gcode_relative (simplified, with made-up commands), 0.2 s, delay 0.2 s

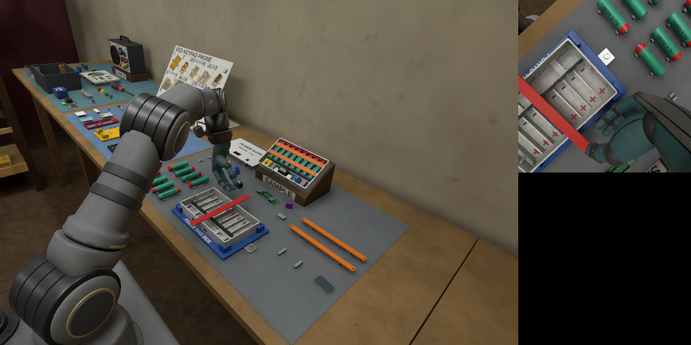R 473 161 65, 0 -83 -56, 0 56 -83, 22, tips 13 23 105, 18 57 105, 4 57 106. Base. Camera 52 -359 508, 60 61 -52, 73 -68 6

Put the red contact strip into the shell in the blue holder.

G91 G1 X0.0 Y-0.2 Z-0.3 A0.0 B0.0 C0.0 S22.0
